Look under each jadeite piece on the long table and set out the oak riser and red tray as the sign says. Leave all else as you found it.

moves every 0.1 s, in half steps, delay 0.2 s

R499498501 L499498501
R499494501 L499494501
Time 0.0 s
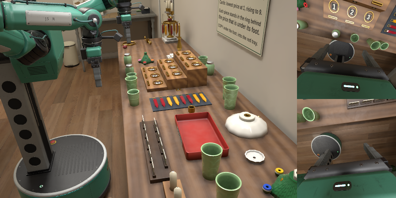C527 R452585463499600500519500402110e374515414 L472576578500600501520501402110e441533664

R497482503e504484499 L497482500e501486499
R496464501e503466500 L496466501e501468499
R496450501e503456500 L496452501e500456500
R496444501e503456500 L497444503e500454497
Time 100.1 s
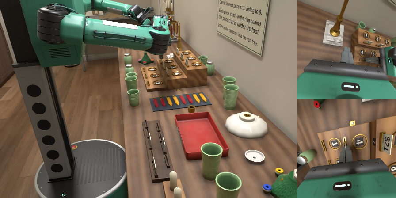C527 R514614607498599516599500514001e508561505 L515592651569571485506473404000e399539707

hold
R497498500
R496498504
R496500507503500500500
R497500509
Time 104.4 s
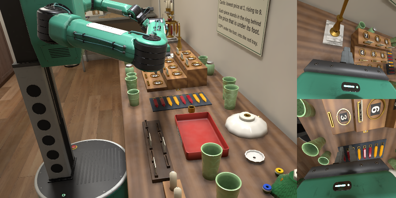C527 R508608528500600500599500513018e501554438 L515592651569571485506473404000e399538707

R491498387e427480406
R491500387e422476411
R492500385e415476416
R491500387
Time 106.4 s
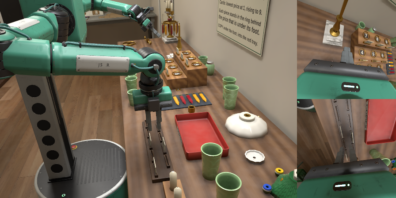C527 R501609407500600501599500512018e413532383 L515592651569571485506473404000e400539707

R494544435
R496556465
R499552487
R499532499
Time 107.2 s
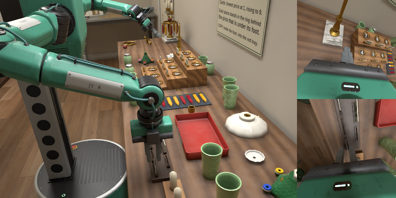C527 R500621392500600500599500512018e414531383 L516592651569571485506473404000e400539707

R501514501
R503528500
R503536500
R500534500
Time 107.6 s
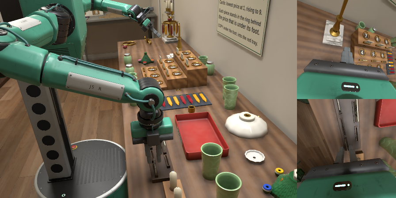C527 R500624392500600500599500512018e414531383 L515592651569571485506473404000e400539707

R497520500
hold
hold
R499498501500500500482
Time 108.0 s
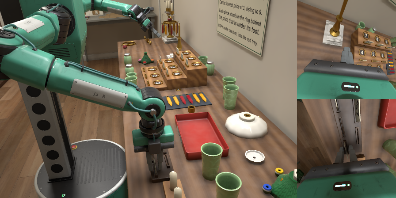C527 R500630392500600500599500512018e417532383 L516592651569571485506473404000e400539707

hold
hold
hold
hold
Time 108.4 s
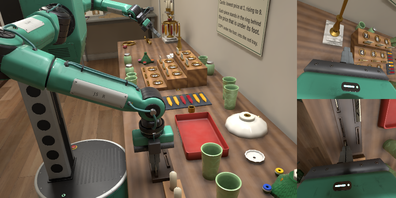C527 R500630392500600500599500512001e417532383 L515592651569571485506473404000e400539707

hold
hold
hold
R500498503
hold
R500498503
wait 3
R499488501
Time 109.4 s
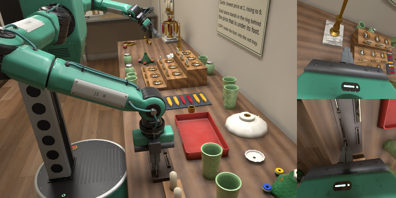C527 R501630392500600500599500512001e418533383 L515592651569571485506473404000e400539707

R499474501
R499454501
R497440503e476500499
R496428510
R496426521
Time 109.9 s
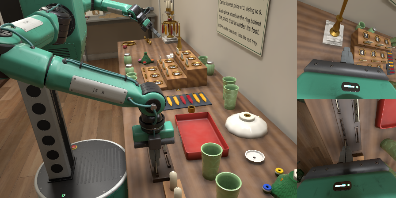C527 R501625392500600500599500512001e416532383 L516592651569571485506473404000e400539707

R496432544
R496444566503498500500
R496462592
R495480608504500501500
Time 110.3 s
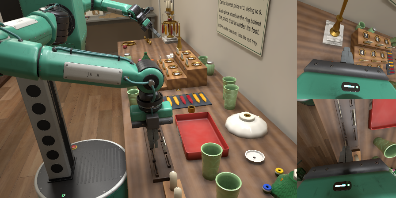C527 R500610397500600500599500511001e411531383 L515592651569571485506473404000e400539707

R495492616504500501500
R495498616504500501500
R495500616504500501500
R494498615504500501500
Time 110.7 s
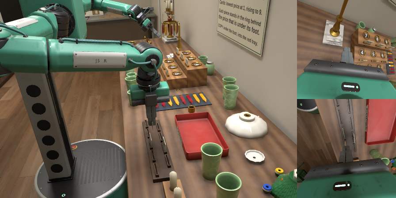C527 R500605418500600502599500512001e415532383 L515592651569571485506473404000e400539707

R494498615506498500500
R495498616
R496498615504500501500
R495498616504500501500
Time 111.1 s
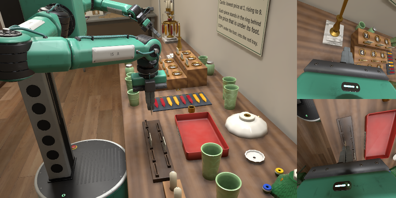C527 R499605445500600505599500513001e429536384 L515592651569571485506473404000e400539707

R494500615504500501500e593522525
R495498616506500500500
R496496615
R494498615504498501500
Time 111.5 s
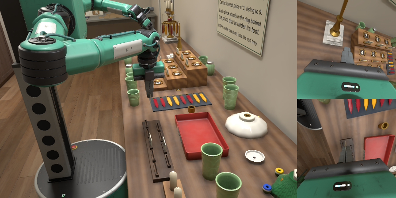C527 R498605466499600507599500513001e443541388 L516592651569571485506473404000e400539707

R495498613504498501500
R495498616e606522566
R495498616504500499500
R494498615506500500500
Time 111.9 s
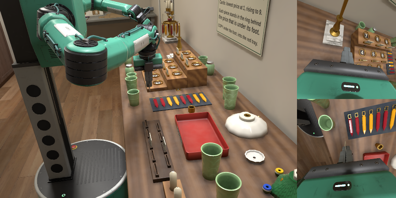C527 R497605490498600510599500513001e465546398 L515592651569571485506473404000e400539707

R494498615
R496498615504500501500
R496498615
R495498613506500500500e569514604
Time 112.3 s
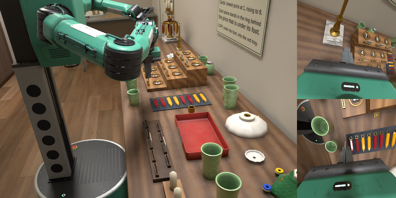C527 R496605514498599512599500513001e486551416 L515592651569571485506473404000e399539707

R494504612
R494512603506500500500
R496528581
R496542555
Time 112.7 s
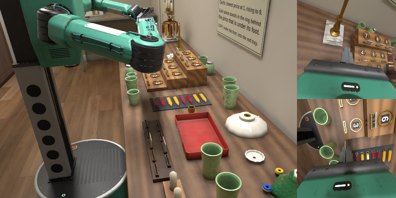C527 R496605539498599514599500513001e501555438 L515592651569571485506473404000e399539707

R497550531
R499554516
R499554504
R500550500
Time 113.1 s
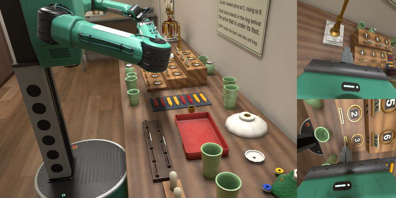C527 R495613552498599516599500513001e505561451 L515592651569571485506473404000e399539707

R499530499
hold
hold
hold
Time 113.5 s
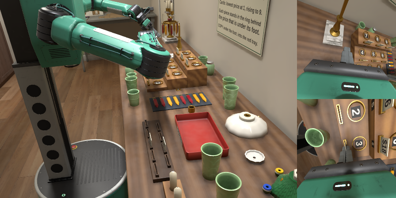C527 R495623553498599516599500513001e503566452 L515592651569571485506473404000e399539707

hold
R499498496
R497498494
hold
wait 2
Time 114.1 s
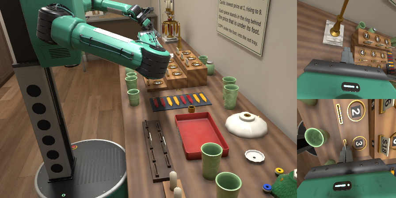C527 R495623553498599516599500513001e503566451 L515592651569571485506473404000e399539707

R499502499
R496506499
R496508499501498499500
R497510497
R499508496
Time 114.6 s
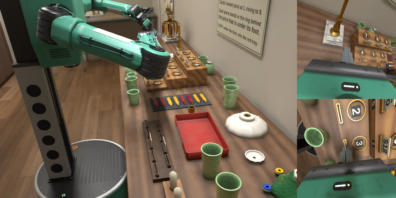C527 R495624553498599516599500513001e503567451 L515592651569571485506473404000e399539707

R500506494
R500506494497500500500
R501510496489500500500
R501510499483500497500
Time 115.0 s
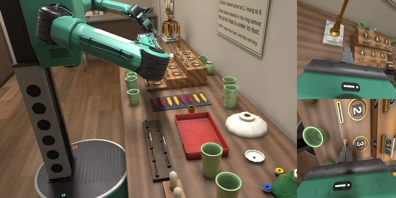C527 R494625553498599517599500514001e503567451 L515592651569571485506473404000e399539707

R500510500479502496500
R500510500480500497500
R500506500486500497500
hold
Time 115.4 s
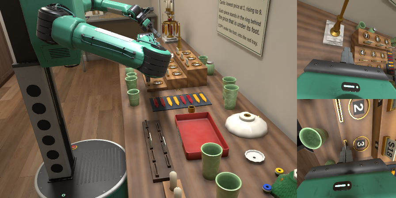C527 R494628553499600504599500514001e505567459 L515592651569571485506473404000e400539707

R500498497499500499500
hold
hold
R500498497500500500517
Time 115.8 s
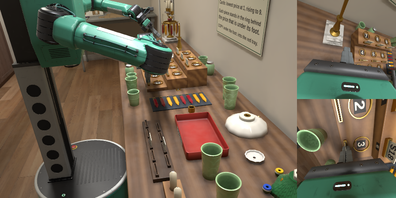C527 R494628553500600500599500514001e506566461 L515592651569571485506473404000e400539707

hold
hold
hold
hold
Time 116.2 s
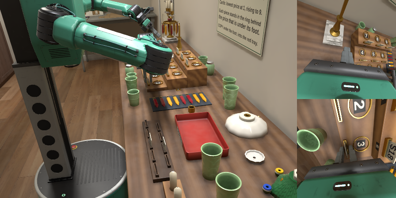C527 R495628553500600500599500514018e506566461 L515592651569571485506473404000e399539707

hold
hold
hold
R497500500
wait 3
R499470499e507478501
R499440496
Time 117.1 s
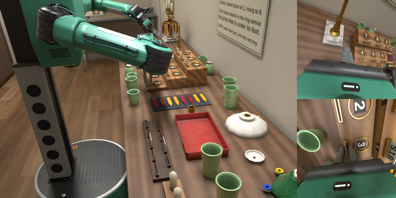C527 R494628553500600500599500514018e506567461 L515592651569571485506473404000e399539707

R498420484
R498420467
R500438435
R498462408
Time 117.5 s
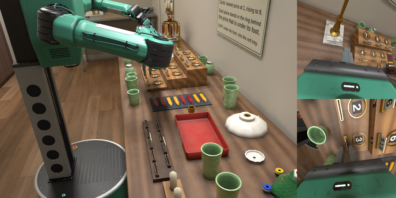C527 R495614550500600500599500514018e507558458 L515592651569571485506473404000e399539707

R499482390
R501492385
R501498383e439480386
R499500384e430480389
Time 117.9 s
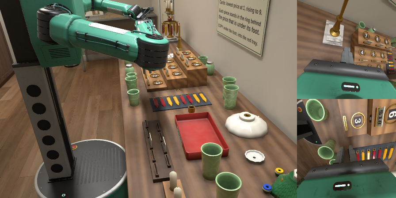C527 R495609532500600500599500514018e503555442 L515592651569571485506473404000e399539707

R499500384e422478394
R498500383499502499500
R499498384
R501500385
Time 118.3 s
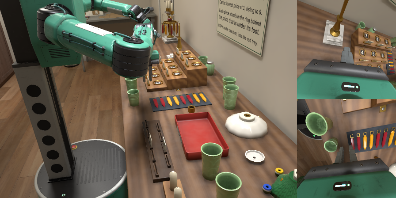C527 R495609508500600500599500514018e488551418 L515592651569571485506473404000e399539707

R501500385500500500500
R501498385
R499498384
R501498385
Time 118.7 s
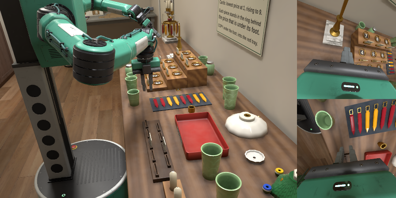C527 R495609484500600500599500513018e466546399 L515592651569571485506473404000e399539707

R501500385
R501498385
R499498384499502499500
R499498387
